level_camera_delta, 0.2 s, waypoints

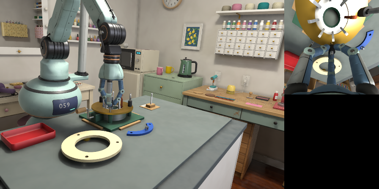R -106 224 724, 1 100 0, 88 -1 -48, 12, tips 0 -14 147, 13 7 147, -13 6 148. Base. Camera 334, 2 25 97, 100 -7 0

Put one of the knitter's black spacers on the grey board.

R500474500500500500488t500507497i492495497m508496496 B500500500
